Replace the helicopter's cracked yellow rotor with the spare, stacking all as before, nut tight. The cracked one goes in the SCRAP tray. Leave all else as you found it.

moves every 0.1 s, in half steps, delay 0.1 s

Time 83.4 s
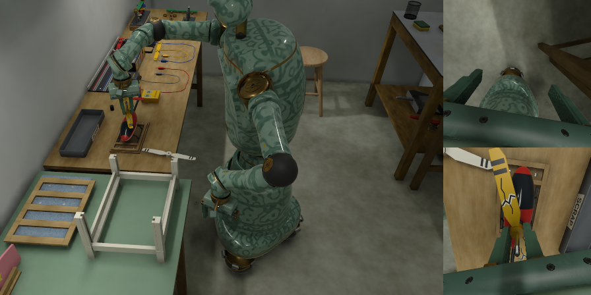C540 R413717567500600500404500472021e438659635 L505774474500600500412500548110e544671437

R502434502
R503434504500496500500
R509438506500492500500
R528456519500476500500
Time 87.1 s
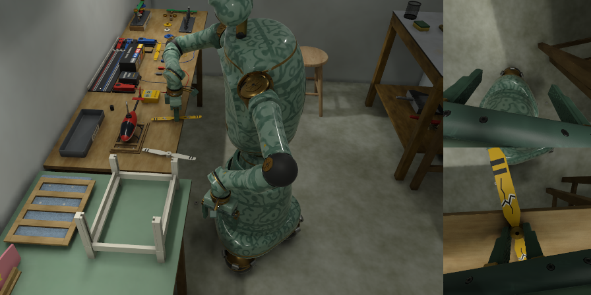C540 R459747596500600500512500401021e454696668 L505774474500600500412500548110e544671437

hold
hold
R502492500
R500472500
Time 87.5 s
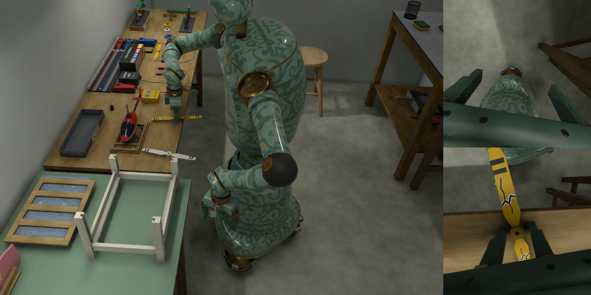C540 R459747596500600500511500401038e454696668 L505774474500600500412500548110e544671437

R500450500
R500432502
R502424502
R502432500500500500500
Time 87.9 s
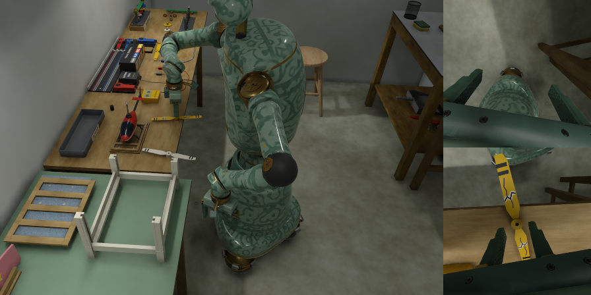C540 R459735596500600500511500401038e449685667 L505774474500600500412500548110e544671437

R502450500
R500474500
hold
hold
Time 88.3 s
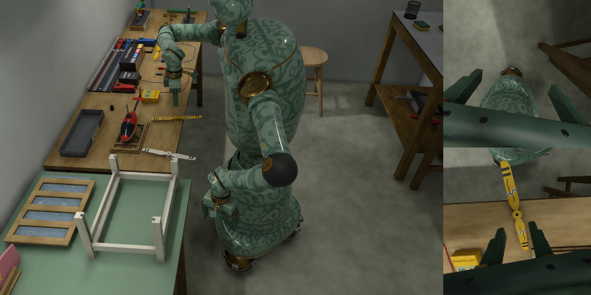C540 R459726596500600500511500401038e447679667 L505774474500600500412500548110e544671437

hold
B497501499
B490503496
B481506493
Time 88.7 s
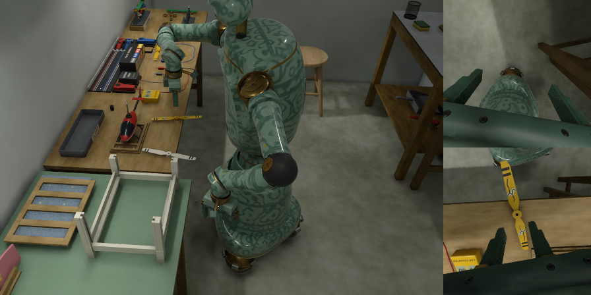C540 R460727596500600500511500401038e450679667 L506775474501600500412500548110e545671436

B471510490
B463513487
B456515483
B450517481
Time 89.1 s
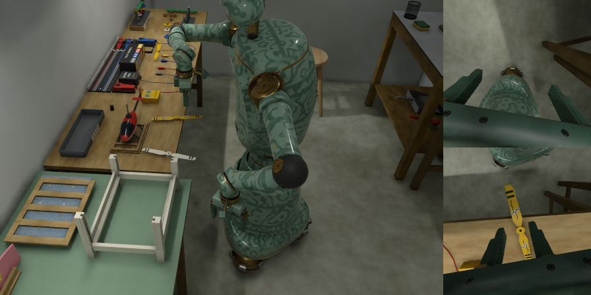C540 R475726597500600500507500400038e470679668 L517774473500600500414500551110e556671434

B445519480
B441521479
B439522477
B440521477
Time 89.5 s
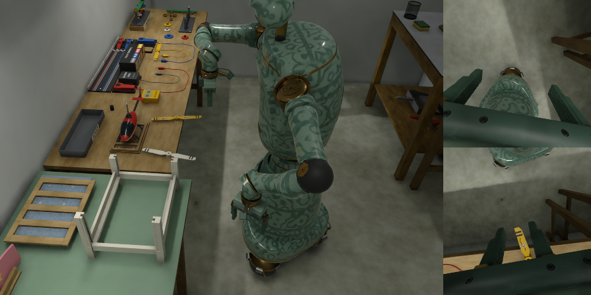C540 R503726597500600500501500400038e503679668 L536774471500600500418500557110e573671429

B441520478
B444520480
B448518481
R500500500 B454516483
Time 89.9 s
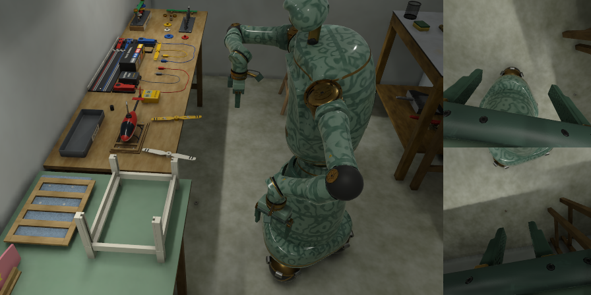C540 R531726595500600500494500400038e535679666 L556774467500600500422500562110e590671423

B461513486
B469510489
B478507492
B488505495
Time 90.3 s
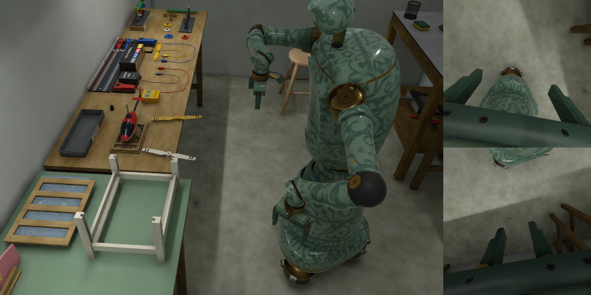C540 R549726593500600500490500400038e553679664 L569774464500600500424500565110e599671419

hold
hold
hold
hold
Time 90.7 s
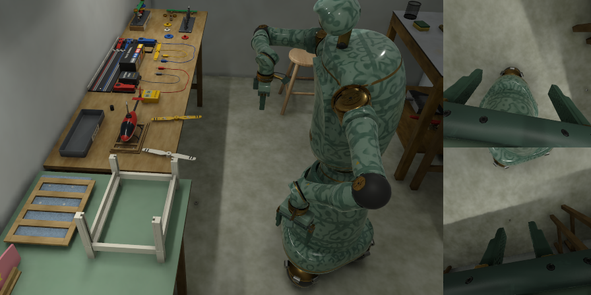C540 R550727593500600500490500401038e554679664 L569774464500600500425500566110e599671419

hold
hold
R496500500497502503492 L493496505502500504460
R489502500492506508500 L486492513503498507460
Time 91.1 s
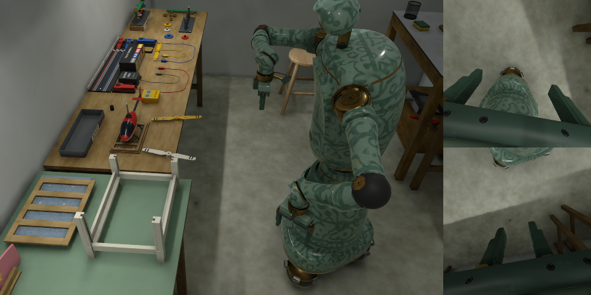C540 R550727592500600500489500401038e554679664 L569774464500600500425500566110e599670419

R478506500487512514500 L473488524508496514460
R466508501480518519500 L458482535511494521460
R455508502472524527500 L443476546514492529460
R447508503468530531500 L432470555517492534500
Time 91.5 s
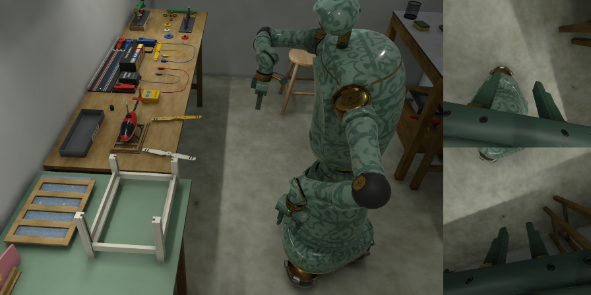C540 R544728592487598488480486403030e562686671 L562771470487599507423486562029e598671419

R443510505465532535500 L424466561518490538500
R439510504464532537500 L421464564521490539500
R439508504464532537500 L423462563521490539500
R441506505464532537500 L424462561519490540500
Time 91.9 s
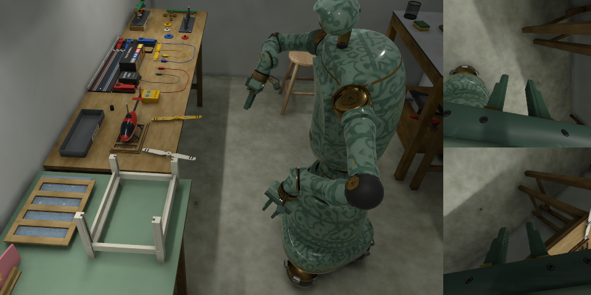C540 R531730593457585470466454418030e578696678 L545764484459590518427456553030e593674420

R440504508462532538500 L424462561520490542500
R441504510462534538500 L426462560522490541500
R441504510464534537500 L424460561521490539500
R442504512464532537500 L422458561522488541500e445542530
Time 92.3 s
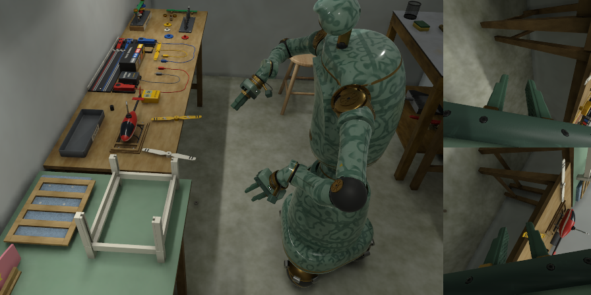C540 R518732595429560464465425444030e590705679 L528755497434570527441429538030e584681424

R443504513462532538500 L424458561520488542500
R445504515462534538500 L427458559519490540500
R448504516464534537500 L428458557519490540500
R450504515467532536500 L427456557520490542500
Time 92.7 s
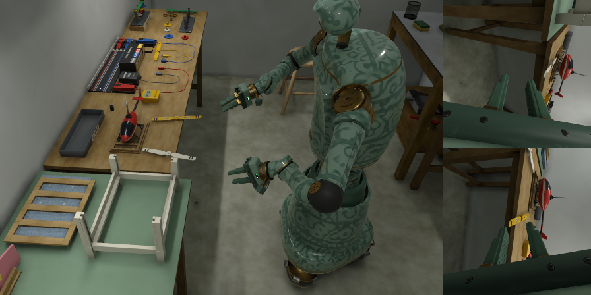C540 R505732597408528471479406475030e600721669 L511746511414543529462410522030e573692432

R461504515471528530500 L430458556519490540500
R471504513475522524500 L437462551517490536500e459550557
R480502509482516519500 L447466544515492531500e464540554
R486502504489510511500 L457472536513494525500e476532545
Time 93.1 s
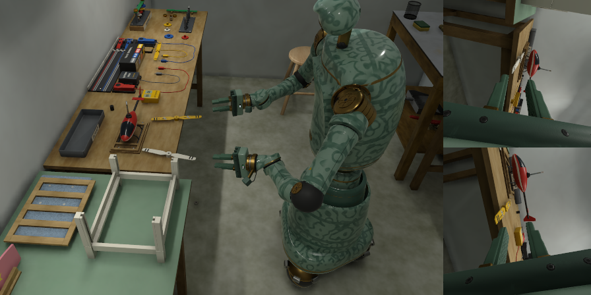C540 R497733600401504486497400497030e607733653 L497737523404513526488401506030e564703444

L471482523510494518500e484524533
R500500500 L484490513505496511500
L494494507
hold
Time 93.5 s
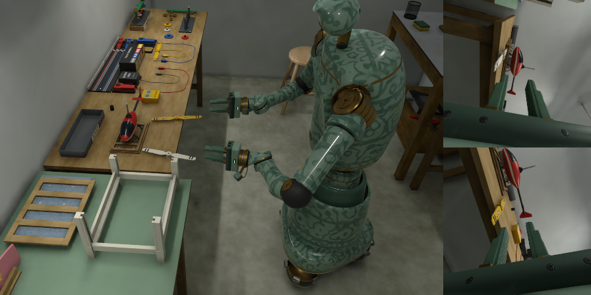C540 R495734600401500489500400500030e607734651 L491734527403500523500400500030e562706449

hold
hold
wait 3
L501500497
hold
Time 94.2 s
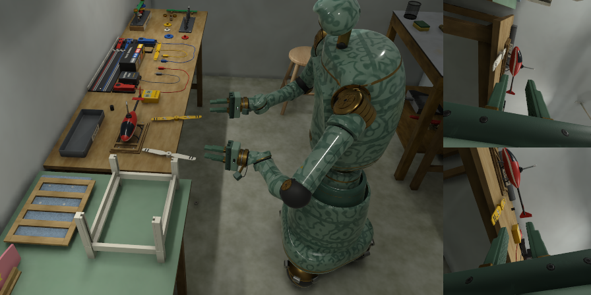C540 R495733600401500489500400500030e607734651 L491734527403500523500400500030e562706449

hold
hold
Le511510500
Le530528498
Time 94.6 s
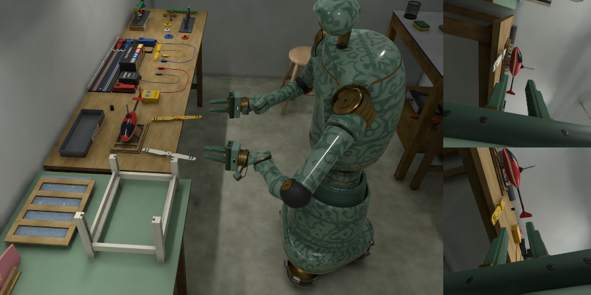C540 R495733600401500489500400500030e607734651 L491734527403500523500400500030e563707449

Le543540499
L501498502e549544503
Le551542507
Le550542511
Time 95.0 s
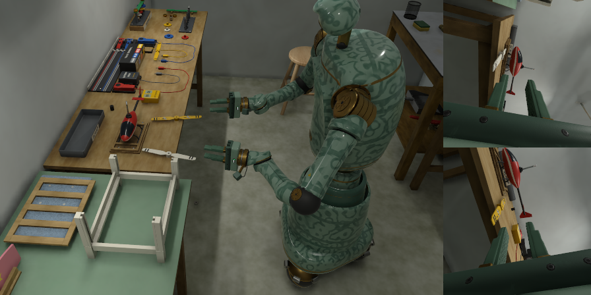C540 R495733600401500489500400500030e607734651 L491734527403501523499400500030e573716450

Le552544515
Le552542519
Le552542526
Le555540531
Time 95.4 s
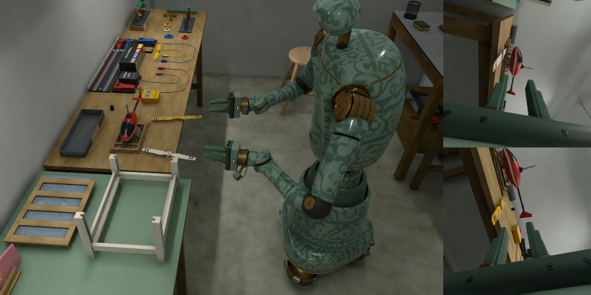C540 R495733600401500489500400500030e607734651 L491734527403501523499400500030e584726454

Le549536533
hold
hold
hold
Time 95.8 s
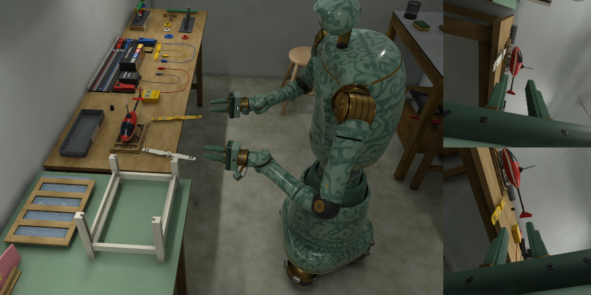C540 R495734600401500489500400500030e607734651 L491734527403500523500400500030e591730458

hold
R500506500 L502504499
R499514498 L501512497
R499528498498498501500 L503526497
R498538496e504504494 L502536495499502503500
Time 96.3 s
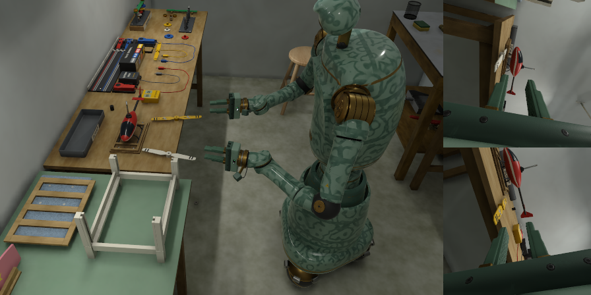C540 R495736600401500488500400500030e608735650 L491736527403500523500400500030e592731458

R496540495500496500500e499504492 L498538496
R491536495e495506489 L491534499
R481526495 L480522504
R470514495 L470508506
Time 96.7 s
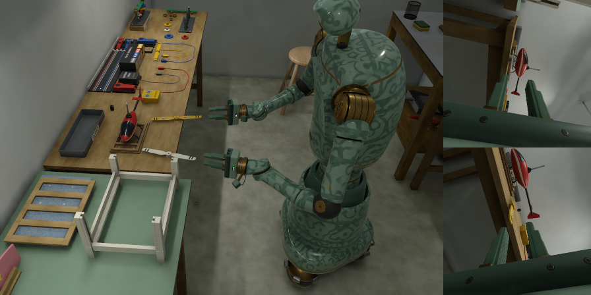C540 R493745599401500486500400500030e606736647 L489744526403499524501400500030e591732461

R463504494 L466502506
R460500493 L465500509
R458498494 L463500509
R460498493 L461500510
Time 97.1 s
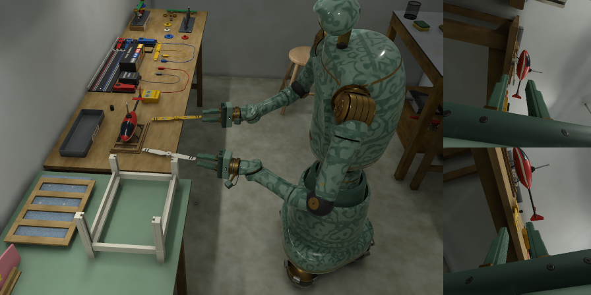C540 R485746598401500486500400500030e598736643 L481745528403499524501400500030e585732465

R463500494 L461498510
R465500495 L466498508
R475498498 L476500506
R484498498 L486500502
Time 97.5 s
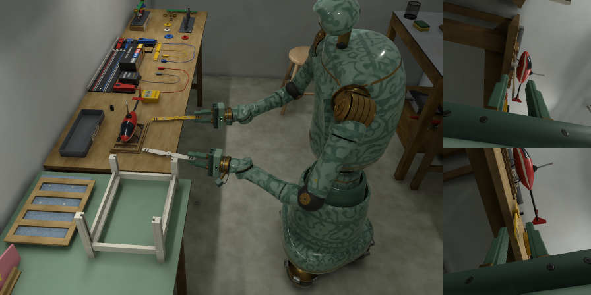C540 R476746596401500486500400500030e592735640 L473745530403499524501400500030e580732469

hold
L500498500
hold
hold
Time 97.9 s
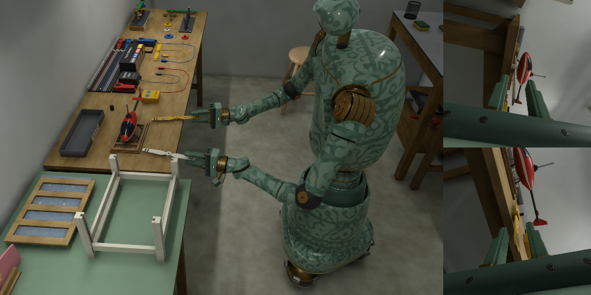C540 R475746596401500486500400500030e591735640 L472745530403499524501400500030e579732469

R500500500500500500482 L500502500500500500482
L500504500
hold
hold
R502498499500500500488 L502500499500500500488
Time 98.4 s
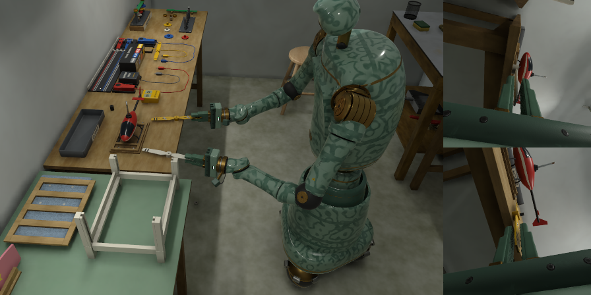C540 R475746596401500486500400500012e591735640 L472745530403499524501400500012e579732470

hold
L500498500
hold
hold
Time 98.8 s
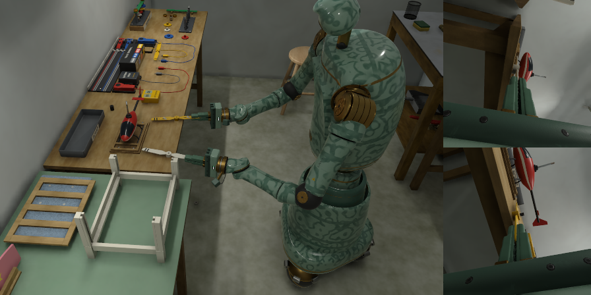C540 R475746596401500486500400500002e591735640 L472745530403500524500400500002e579732470

hold
R501492502 L503492501
R501484502 L503484501
R502474499 L502474499
R506464498 L504466498
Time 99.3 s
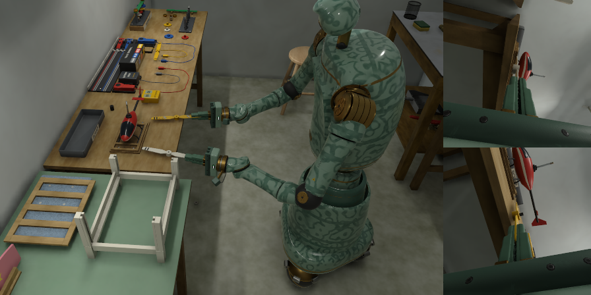C540 R475744596401500486500400500002e591735641 L472743531403500524500400500002e579732469

R519466498 L519466498
R539474499 L539474499
R564484497e544500527 L564484497
R583494495 L583492495
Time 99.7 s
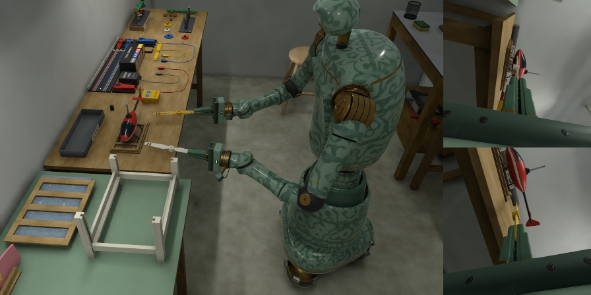C540 R481737596401500486500400500002e597734646 L478737530403500524500400500002e584731464

R589498495 L589496495
R589498495 L589498495e562502472
R585498494501500502500 L587498496e558498473
R578498495 L581498496e556496478
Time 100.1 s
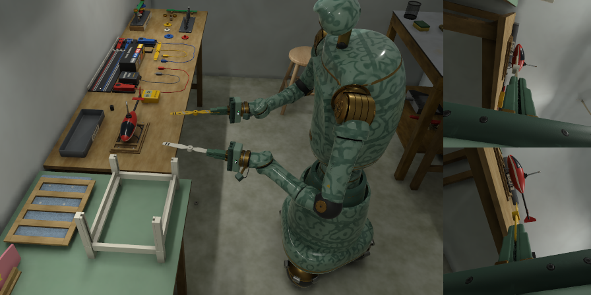C540 R501737595401501486499400500002e612735650 L498737529403500524500400501002e598732458

R559500496 L559498496
R538500497 L537500500
R517500499 L517502499
L506500499
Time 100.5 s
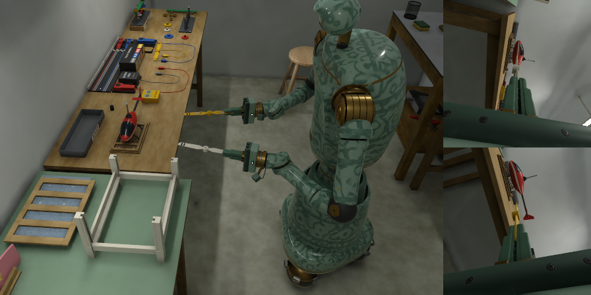C540 R512737594401500486500400500002e620734651 L509737528403500524500400500002e605731455

hold
hold
R506506498499500498500 L504506500501500497500
R514516496499498492500 L512516502501500491500
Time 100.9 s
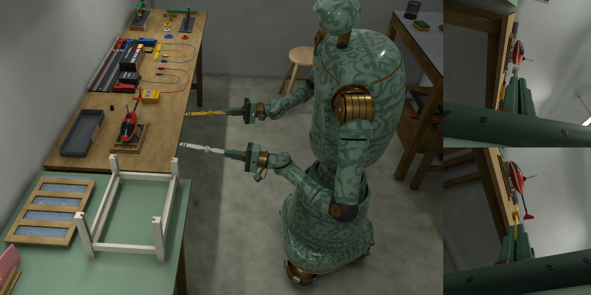C540 R513738594401501486499400500002e620734651 L510737528403500524500400500002e605731455

R523528497498498486500 L522528501500502485500
R530542494498498479500 L529540503500502478500
R535556491496498471500 L534556503501502471500
R537568491496498465500 L535568505500502465500
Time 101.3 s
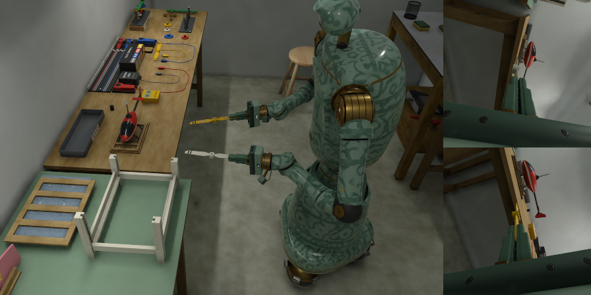C540 R519747593403516484483401502002e624733652 L516746529405516525483401500002e609730454

R536574487495498463500e501494508 L531574506500502463500e500498496
R531576487495498463500 L527576508501502462500e490498498
R528578488497496462500 L524578510501502461500
R527578486496496460500 L522580510501502461500
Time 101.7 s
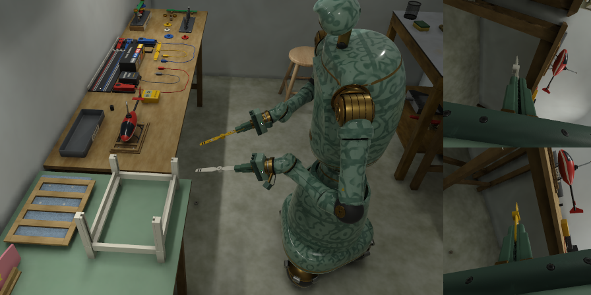C540 R526764590411542482456410505002e623733653 L522763531414542527456410500002e608730454

R528580484494496461500 L521580513501504461500
R531578480494496461500 L521580513501504461500
R532578482494498461500 L523580514501502461500
R533578481494498461500 L523578514501502461500
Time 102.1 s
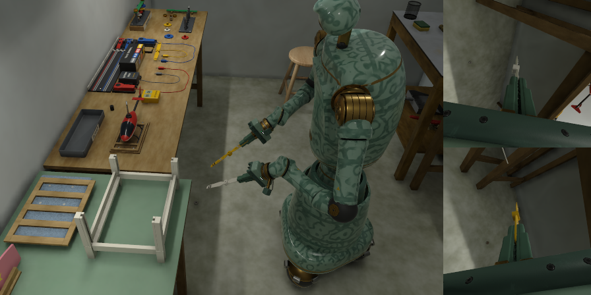C540 R533782586428566478432427507002e620734652 L527782534430566529432427500002e603732457

R536576478494496461500 L524576516501504461500
R538576477496496460500 L525576518500504459500
R541574478496496460500 L525576518500502459500
R540570476494496461500 L525572518501502461500e456502523
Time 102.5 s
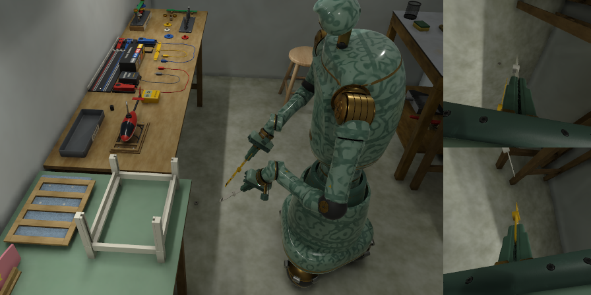C540 R541799582451583474413451507002e614735649 L532799538454583531413451502002e595733462

R540568476494498461500 L525568518501502462500
R542564476494498461500 L525566518501502462500
R544562475495496463500 L526564520501504461500
R542558476496496465500 L526558520500504463500
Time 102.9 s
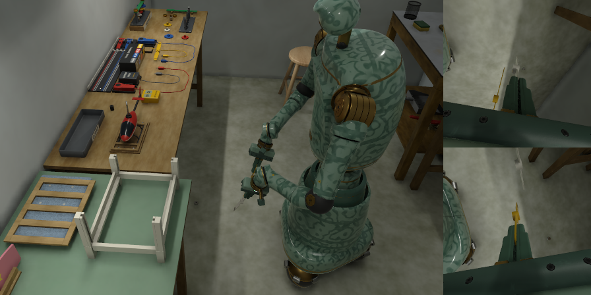C540 R550814577477593470403478506002e607737644 L537814542481593532402478504002e586734469

R536548478496498469500 L520548517500502470500
R530536483495498474500 L516538513501502476500
R519524490497498482500 L510524509501500482500
R512514493500500489500 L507512506500500489500
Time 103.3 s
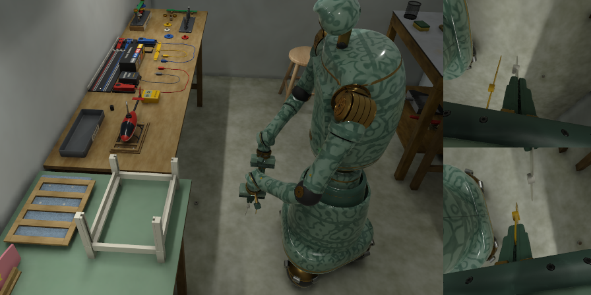C540 R556823573496594467400498505002e602738638 L541823545499595533400498505002e580735477

R507506495500500496500 L503504503500500496500
hold
hold
L500500500
R501506502e495506504 L502506499e500508500
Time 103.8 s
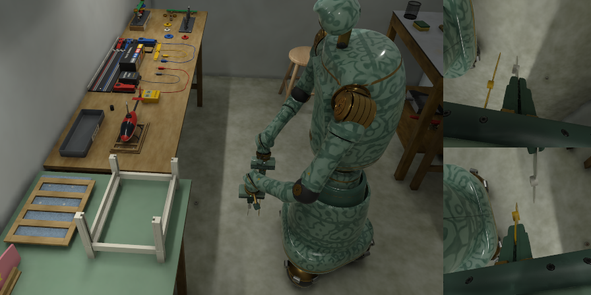C540 R557824573498595467400500505002e601738637 L541824546501594533400500505002e580735478

R503516501e494516507 L502518499e499518498
R503528501e496528506 L502528499499500498500e498530496
R502536499e495538504 L502536499e497540497
R502544499499500498500e493542503 L502544499e497546497
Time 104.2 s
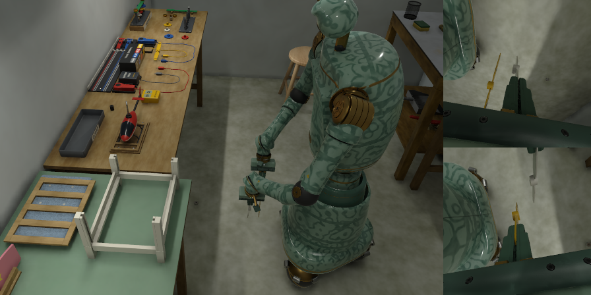C540 R558829573498595468400500505002e600744638 L542829545502595532400501505002e579741478

R500552500e491544499 L502552499e496546502
R500546500e494542501 L501548502e496544500
R502538499e497542503 L501540502e496544495
R500538500e496542506 L502536499e497544493
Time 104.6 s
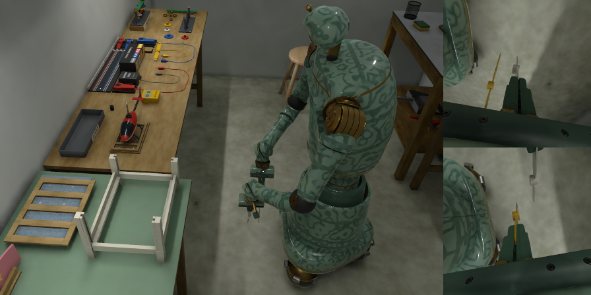C540 R558840573499594467400501505002e599753639 L542840546502595532400501505002e578751478

R501540502e495542504 L502538499e497544493
R500536500e496540506 L500538500e495542493
R502538499e495540504 L500538500e494542496
R501538502e495540504 L500536500e496542495
